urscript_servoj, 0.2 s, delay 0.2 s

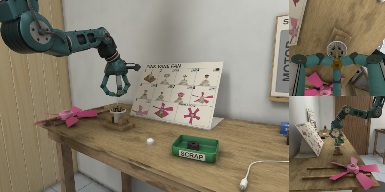R joints -59 9 94 -11 -64 -163, 311 347 912, 0 0 -100, -73 -69 0, 20, tips 0 -18 135, 16 9 135, -16 9 135. Torso joints 818. Base. Camera 362 -414 1035, 8 98 -16, 100 -9 -3
servoj([-1.0269, 0.1487, 1.6391, -0.1890, -1.1155, -2.8494])
rq_move(221)
set_thumb([0.000, -0.018, 0.135])
set_index([0.016, 0.009, 0.135])
set_middle([-0.016, 0.009, 0.135])
set_torso([0.818])
set_base([0.000, 0.000, 0.0000])

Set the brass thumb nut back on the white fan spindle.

servoj([-1.0256, 0.1459, 1.5481, -0.1981, -1.0231, -2.8298])
rq_move(247)
set_thumb([0.000, -0.014, 0.133])
set_index([0.008, 0.003, 0.129])
set_middle([-0.009, 0.003, 0.130])
set_base([0.000, 0.000, -0.0001])
